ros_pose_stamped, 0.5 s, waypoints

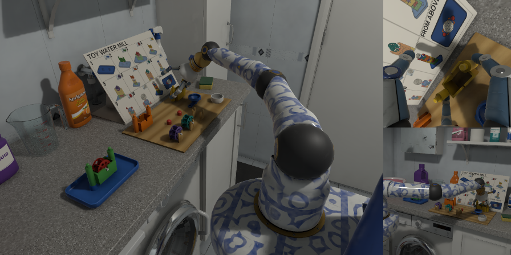R 630 -502 67, 70 -4 -71, -71 3 -70, 120, tips 0 -76 147, 54 29 147, -59 31 147. Base. Camera 74 485 559, 37 -76 -54, -91 -42 -2
pose: {position: {x: 0.6302, y: -0.5024, z: 0.0668}, orientation: {x: -0.639, y: 0.670, z: -0.275, w: 0.259}}
gripper: {position: 0.1200}
thumb: {thumb_x: 0.0000, thumb_y: -0.0760, thumb_z: 0.1468}
index: {index_x: 0.0543, index_y: 0.0293, index_z: 0.1470}
middle: {middle_x: -0.0588, middle_y: 0.0307, middle_z: 0.1470}
base: {forward: 0.0000, left: 0.0000, turn_left: 0.000}

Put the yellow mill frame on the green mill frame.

pose: {position: {x: 0.6192, y: -0.4328, z: 0.1229}, orientation: {x: -0.637, y: 0.671, z: -0.274, w: 0.262}}
gripper: {position: 0.1048}
thumb: {thumb_x: 0.0000, thumb_y: -0.0761, thumb_z: 0.1468}
index: {index_x: 0.0423, index_y: 0.0277, index_z: 0.1472}
middle: {middle_x: -0.0470, middle_y: 0.0282, middle_z: 0.1479}
base: {forward: 0.0002, left: 0.0001, turn_left: 0.000}
